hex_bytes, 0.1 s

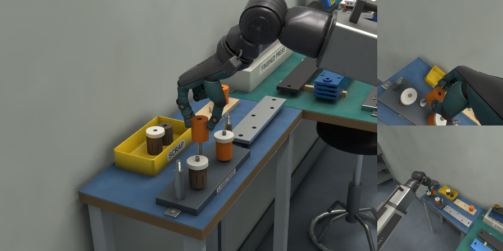R 5 453 906, 0 100 0, -88 0 48, 23, tips 15 27 122, 24 66 123, 6 65 123, -8 28 64, -17 31 56. Base. Camera 575, -2 45 89, 100 4 0

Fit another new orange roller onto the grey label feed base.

7E980B824800800800E8F800800800800800800800800800800800800800800800800800800
